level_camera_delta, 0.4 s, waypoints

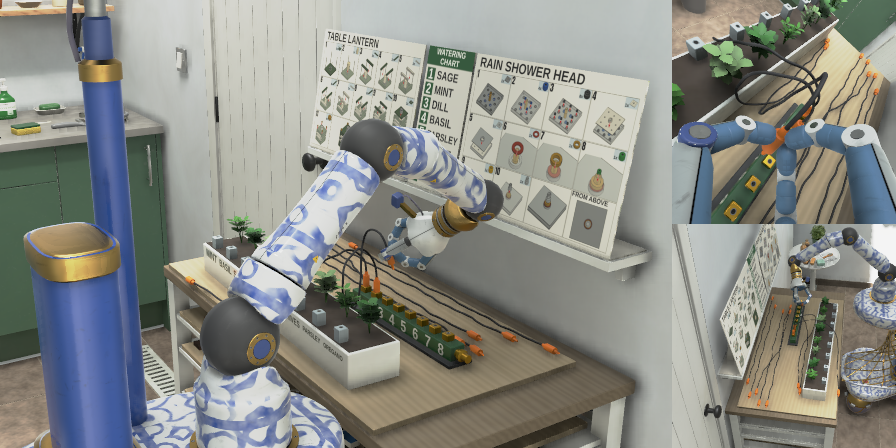R 104 597 1626, -62 60 51, 65 3 76, 8, tips 0 -17 134, 8 5 132, -7 7 130. Base. Camera 1623, 0 31 95, 100 0 0

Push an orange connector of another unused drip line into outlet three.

R497529543529499519492t500519484i484485482m505487494
